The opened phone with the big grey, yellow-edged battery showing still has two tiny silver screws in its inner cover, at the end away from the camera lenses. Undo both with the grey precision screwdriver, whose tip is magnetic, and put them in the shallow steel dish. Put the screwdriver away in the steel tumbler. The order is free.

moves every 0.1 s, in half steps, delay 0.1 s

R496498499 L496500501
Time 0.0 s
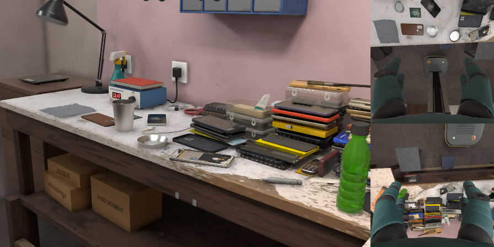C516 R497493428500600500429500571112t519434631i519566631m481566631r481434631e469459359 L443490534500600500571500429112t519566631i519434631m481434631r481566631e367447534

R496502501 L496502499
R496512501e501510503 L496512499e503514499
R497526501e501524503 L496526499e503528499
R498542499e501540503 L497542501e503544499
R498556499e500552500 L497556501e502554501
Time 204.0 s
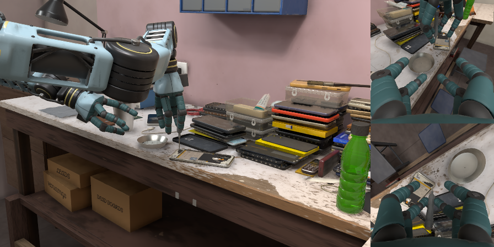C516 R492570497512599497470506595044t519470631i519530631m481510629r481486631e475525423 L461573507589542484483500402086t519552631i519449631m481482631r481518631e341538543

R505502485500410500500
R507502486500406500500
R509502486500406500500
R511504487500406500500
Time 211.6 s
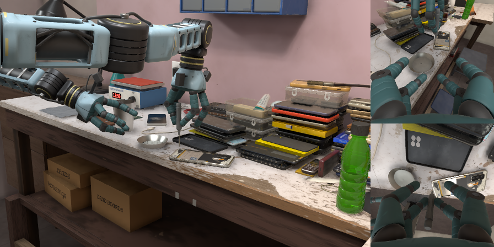C516 R500569501488599497575507435044t519470631i519530631m481510629r481486631e471516434 L461573507589542484483500402086t519552631i519449631m481482631r481518631e341538543

R503498474500654500500e529526432
R497500473499654502500e524524432
R492500474501654503500e521524435
R488500474501654503500
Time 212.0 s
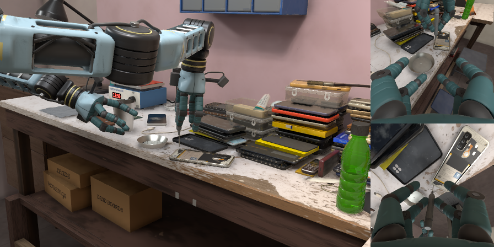C516 R501569497490599507503507400044t519470631i519530631m481510629r481486631e476519423 L461573507589542484482500402086t519552631i519449631m481482631r481518631e341538543

R482498479501654503500
R479498482499654502500
R475500487499656502500
R473500492499656502500
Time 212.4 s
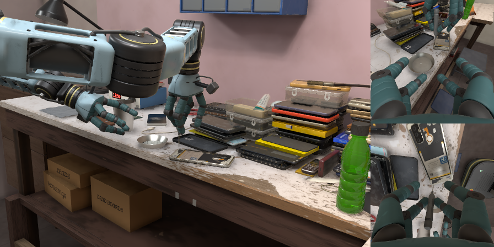C516 R500569494498599513429508430044t519470631i519530631m481510629r481486631e479521414 L461573507589542484482500402086t519552631i519449631m481482631r481518631e341538543

R474500497499656502500
R473500503499654502500
R474500508500654500500
R476500513500654500500
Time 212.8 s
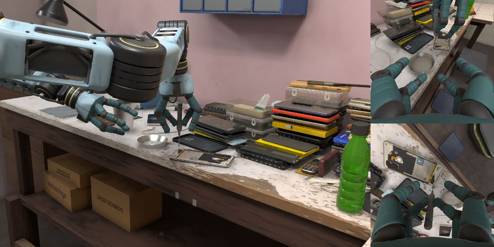C516 R497569493507599511400507496044t519470631i519530631m481510629r481486631e479523412 L461573507589542484482500402086t519552631i519449631m481482631r481518631e341538543

R479498516500654500500
R482498519500652500500
R488498517500632500500
R493500514500606500500
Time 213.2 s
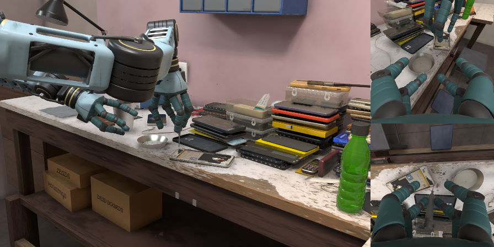C516 R493569495512599501437507577044t519470631i519530631m481510629r481486631e477524419 L461573507589542484483500402086t519552631i519449631m481482631r481518631e341538543

R495500509502568501500
hold
R497500501
hold
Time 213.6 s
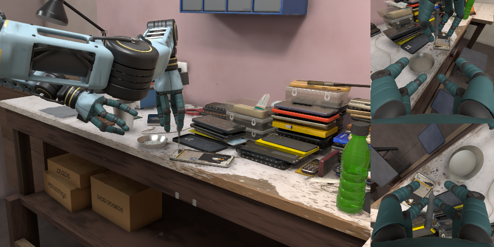C516 R492569497511599496479507597044t519470631i519530631m481510629r481486631e475524424 L461573507589542484483500402086t519552631i519449631m481482631r481518631e341538543

hold
hold
R499500497499500496500
R499502497498500493500
R499506497
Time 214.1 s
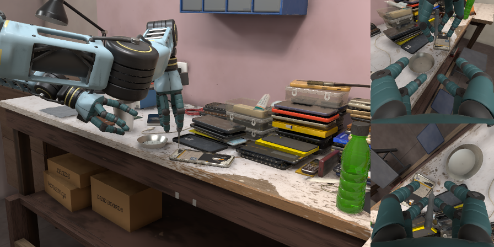C516 R492569497511599496480506598044t519470631i519530631m481510629r481486631e475525424 L461573507589542484483500402086t519552631i519449631m481482631r481518631e341538543

R498508499
hold
hold
hold
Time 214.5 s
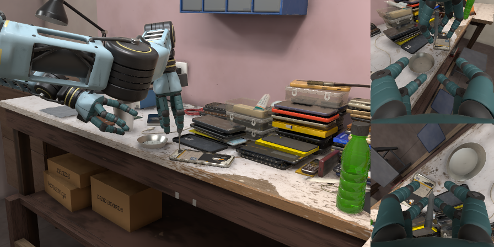C516 R492570497514599495480508598044t519470631i519530631m481510629r481486631e475525424 L461573507589542484483500402086t519552631i519449631m481482631r481518631e341538543

R499496497
R501494498
R501492498
hold
hold
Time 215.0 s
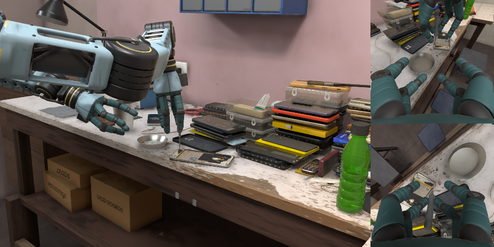C516 R493570497514599495480508598044t519470631i519530631m481510629r481486631e475525424 L461573507589542484483500402086t519552631i519449631m481482631r481518631e341538543

R498500499
R498504499
R498506499
hold
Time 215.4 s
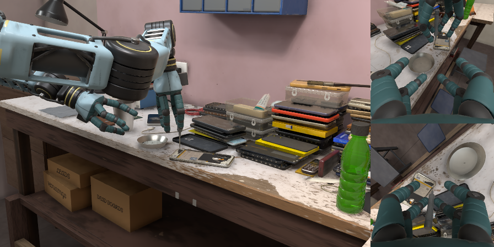C516 R493570497514599495480508598044t519470631i519530631m481510629r481486631e475525424 L461573507589542484483500402086t519552631i519449631m481482631r481518631e341538543

hold
R499502497
hold
hold
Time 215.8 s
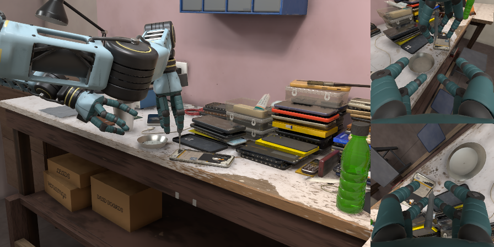C516 R492570497514599495480508598044t519470631i519530631m481510629r481486631e475525424 L461573507589542484483500402086t519552631i519449631m481482631r481518631e341538543

hold
R500496500
R500492500
R499490502
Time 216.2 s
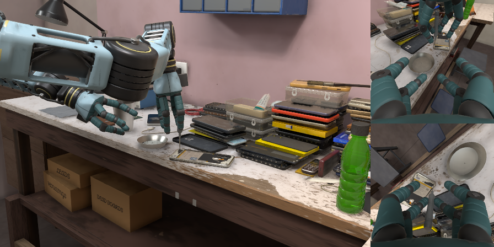C516 R493570497514599495480508598044t519470631i519530631m481510629r481486631e475525424 L461573507589542484483500402086t519552631i519449631m481482631r481518631e341538543

R496490505
R494492511
R494496517
hold
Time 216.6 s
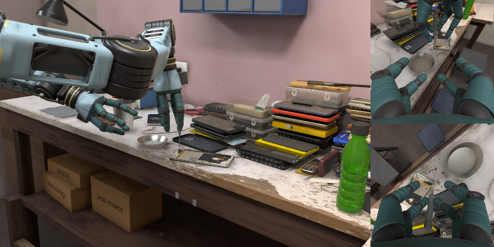C516 R492569498514599495480508598044t519470631i519530631m481510629r481486631e474524425 L461573507589542484483500402086t519552631i519449631m481482631r481518631e341538543

R497498509
R497498503501500498500
R498498499
hold
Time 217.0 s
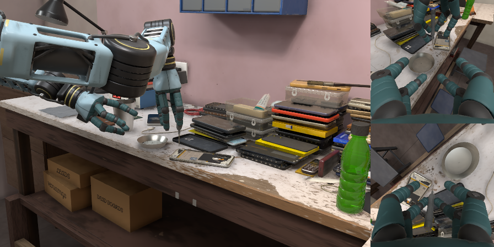C516 R492569500514599495480508598044t519470631i519530631m481510629r481486631e473524427 L461573507589542484483500402086t519552631i519449631m481482631r481518631e341538543

hold
hold
hold
hold
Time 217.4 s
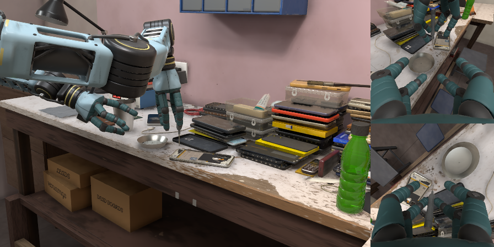C516 R492569500514599495480508598044t519470631i519530631m481510629r481486631e473524427 L461573507589542484483500402086t519552631i519449631m481482631r481518631e341538543

hold
R501498492499500504500
R504498484500500506500
R503498480
R502500482
R500502487
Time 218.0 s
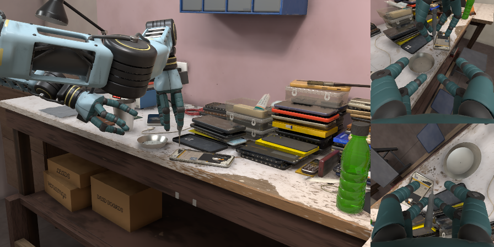C516 R492569499513599495480508598044t519470631i519530631m481510629r481486631e474524426 L461573507589542484483500402086t519552631i519449631m481482631r481518631e341538543

hold
R499502497
R498502499
R498504499
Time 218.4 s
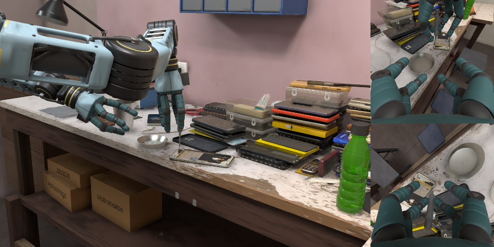C516 R493570497512599495480507598044t519470631i519530631m481510629r481486631e475524424 L461573507589542484483500402086t519552631i519449631m481482631r481518631e341538543

R498506499
hold
hold
hold
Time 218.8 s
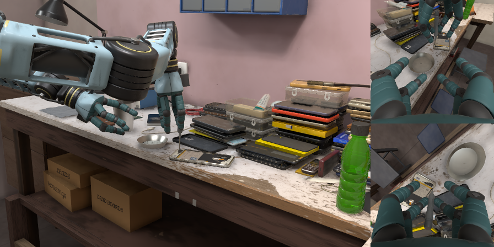C516 R493570497512599495480507598044t519470631i519530631m481510629r481486631e474525425 L461573507589542484483500402086t519552631i519449631m481482631r481518631e341538543

R498498499
R498494499
hold
R497494497
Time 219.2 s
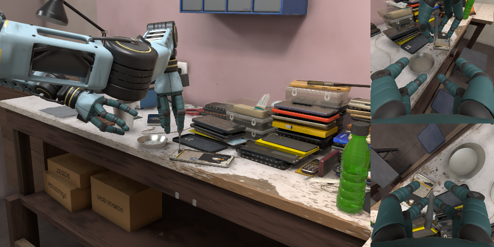C516 R493570497512599495480507598044t519470631i519530631m481510629r481486631e474525425 L461573507589542484483500402086t519552631i519449631m481482631r481518631e341538543

R497496497
R497498497
R498504499
R498506499
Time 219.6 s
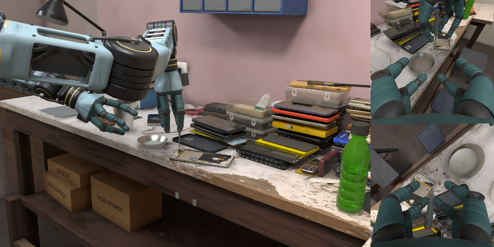C516 R492570497512599495480507598044t519470631i519530631m481510629r481486631e475525424 L461573507589542484483500402086t519552631i519449631m481482631r481518631e341538543

R498506499
hold
hold
R499502497500492500500
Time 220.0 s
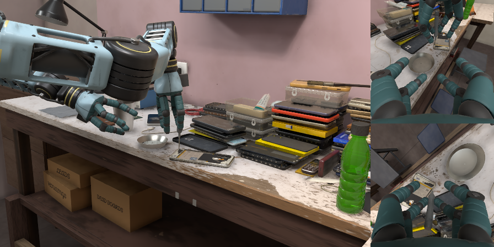C516 R492570497512599495480507598044t519470631i519530631m481510629r481486631e474525424 L461573507589542484483500402086t519552631i519449631m481482631r481518631e341538543

R499504496500482500500
R501504492500464500500
R502504490499448502500
R503502486499430502500
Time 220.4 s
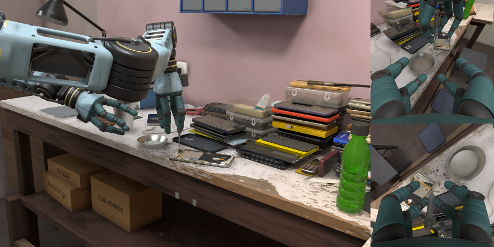C516 R492570497512599496473507596044t519470631i519530631m481510629r481486631e475525424 L461573507589542484483500402086t519552631i519449631m481482631r481518631e341538543

R505502485499418502500
R505502485500410500500
R507502486500408500500
R509502486500406500500
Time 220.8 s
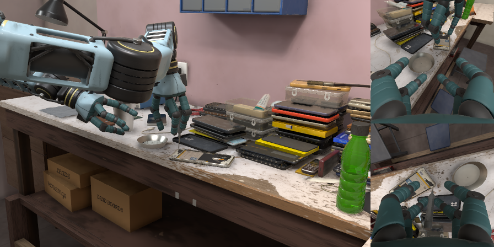C516 R493571495513599501438507578044t519470631i519530631m481510629r481486631e477525419 L461573507589542484482500402086t519552631i519449631m481482631r481518631e341538543

R511502487500406500500
R512502490500406500500
R512502491500408500500
R511502493500414500500
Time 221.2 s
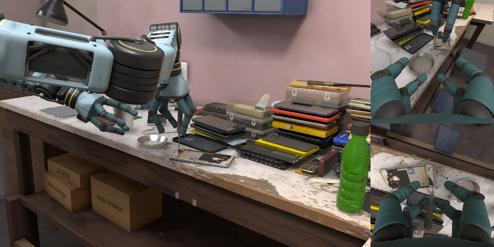C516 R495571494511599507408507538044t519470631i519530631m481510629r481486631e478524414 L461573507589542484482500402086t519552631i519449631m481482631r481518631e341538543

R510500495500426500500
R508500496498448499500
hold
hold
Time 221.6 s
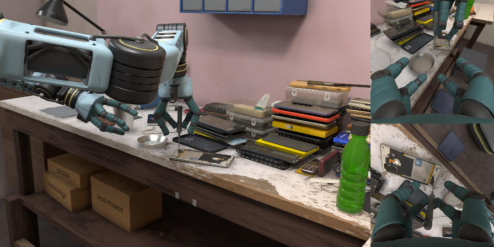C516 R497571493507599511400507498044t519470631i519530631m481510629r481486631e479523412 L461573507589542484483500402086t519552631i519449631m481482631r481518631e341538543

hold
hold
hold
R499496497
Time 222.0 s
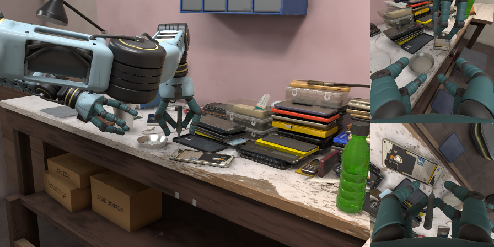C516 R497571493506599511401507492044t519470631i519530631m481510629r481486631e479523412 L461573507589542484483500402086t519552631i519449631m481482631r481518631e341538543

R499492497
R500492500
hold
hold
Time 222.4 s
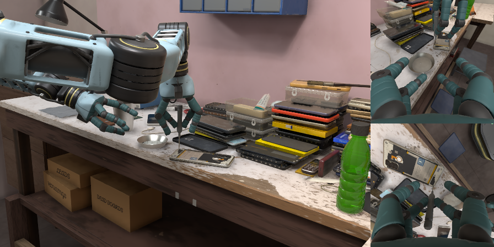C516 R497570493506599511401507492044t519470631i519530631m481510629r481486631e479523412 L461573507589542484483500402086t519552631i519449631m481482631r481518631e341538543

R498498499
R498502499
R498506499
hold
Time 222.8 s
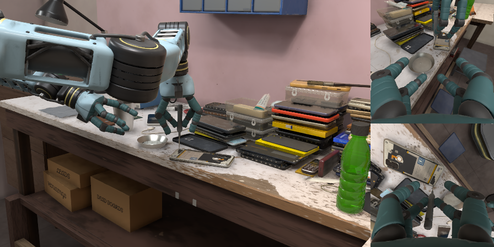C516 R497570493506599511401507492044t519470631i519530631m481510629r481486631e479523412 L461573507589542484483500402086t519552631i519449631m481482631r481518631e341538543

hold
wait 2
R501502498
R501504498500498500500
R501504498500488500500
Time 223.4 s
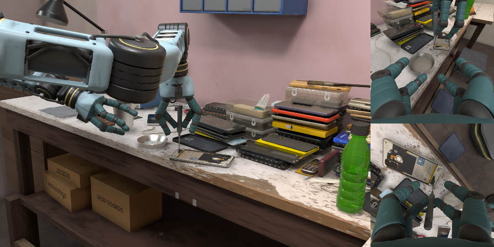C516 R497570493507599511401507493044t519470631i519530631m481510629r481486631e479523412 L461573507589542484483500402086t519552631i519449631m481482631r481518631e341538543

R503504499500476500500
R504502499500460500500
R509502499500446500500
R509502499500438500500
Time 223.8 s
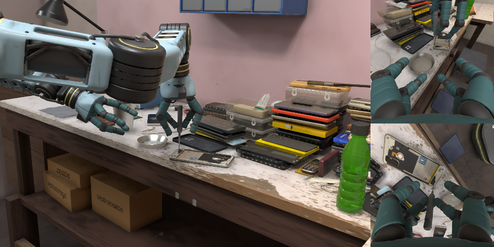C516 R498570493505599512402507483044t519470631i519530631m481509629r481486631e479523412 L461573507589542484483500402086t519552631i519449631m481482631r481518631e341538543

R510502502500438500500
R508502501500448500500
R504502501500460500500
R502502501
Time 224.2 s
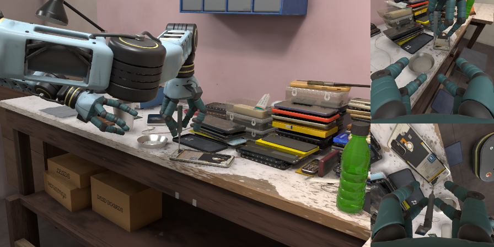C516 R499571493501599513412507453044t519470631i519530631m481510629r481486631e479523412 L461573507589542484483500402086t519552631i519449631m481482631r481518631e341538543

hold
hold
R498502499498498499500
hold
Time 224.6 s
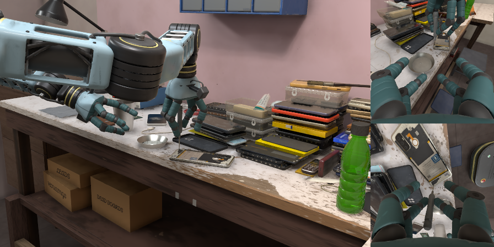C516 R499571493500599513417507444044t519470631i519530631m481510629r481486631e479522413 L461573507589542484483500402086t519552631i519449631m481482631r481518631e341538543

hold
hold
R499496497
R501492498
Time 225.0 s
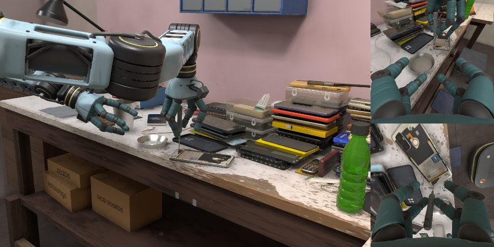C516 R499571494500599513418507444044t519470631i519530631m481510629r481486631e479522413 L461573507589542484483500402086t519552631i519449631m481482631r481518631e341538543

R501488498
R498486499500504500500
R494486498500522500500
R490490498500546500500
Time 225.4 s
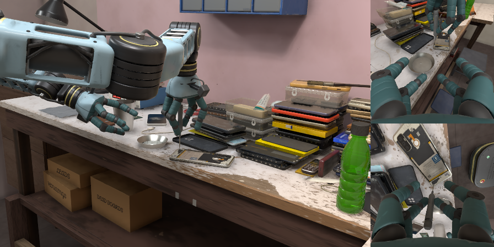C516 R500570494500599512417507444044t519470631i519530631m481510629r481486631e479522413 L461573507589542484483500402086t519552631i519449631m481482631r481518631e341538543

R483494500500582500500
R478498503500612500500
R474500508500632500500
R473500511500642500500
